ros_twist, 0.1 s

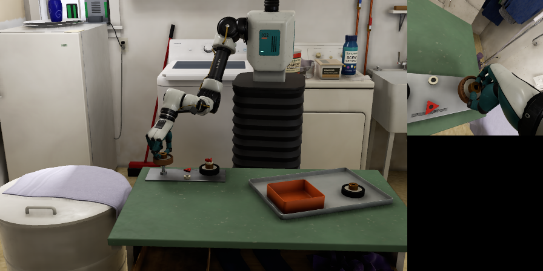R 563 -352 893, 0 0 -100, 93 -37 0, 12, tips 18 27 106, 17 66 108, 6 43 64, -9 40 58, -21 41 52. Base. Camera 2096 104 1494, -93 -18 -31, -19 98 -1

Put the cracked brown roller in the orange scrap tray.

twist: {linear: {x: 0.015, y: -0.003, z: 0.070}, angular: {x: -0.03, y: -0.02, z: 0.42}}
gripper: {position: 0.000}
thumb: {thumb_x: 0.000, thumb_y: 0.000, thumb_z: 0.000}
index: {index_x: 0.000, index_y: 0.000, index_z: 0.000}
middle: {middle_x: 0.000, middle_y: 0.000, middle_z: 0.000}
ring: {ring_x: 0.000, ring_y: 0.000, ring_z: 0.000}
little: {little_x: 0.000, little_y: 0.000, little_z: 0.000}
cmd_vel: {linear: {x: 0.000, y: 0.000}, angular: {z: 0.00}}
